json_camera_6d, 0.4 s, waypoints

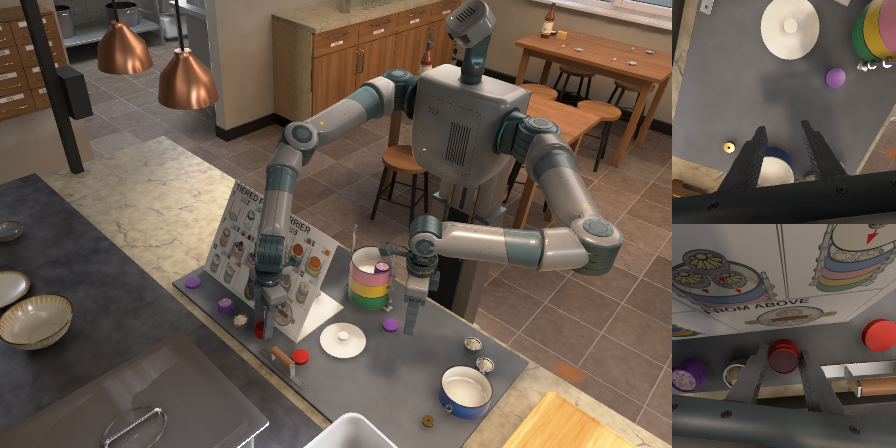R -197 281 1416, -15 84 53, 53 52 -67, 43. L 181 234 1260, -4 81 59, 24 -57 79, 49. Base. Camera 1102, 4 -81 -59
{"right": {"position": [-0.197, 0.281, 1.416], "rotation": [0.838, -0.180, 0.515, 0.526, 0.518, -0.674], "gripper": 0.043}, "left": {"position": [0.181, 0.234, 1.260], "rotation": [-0.971, -0.172, 0.167, 0.236, -0.567, 0.789], "gripper": 0.049}, "base": [0.000, 0.000, 0.000]}

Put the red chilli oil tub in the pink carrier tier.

{"right": {"position": [-0.147, 0.164, 1.355], "rotation": [0.829, -0.187, 0.527, 0.540, 0.515, -0.666], "gripper": 0.041}, "left": {"position": [0.181, 0.234, 1.260], "rotation": [-0.971, -0.172, 0.167, 0.236, -0.567, 0.789], "gripper": 0.049}, "base": [0.000, 0.000, 0.000]}
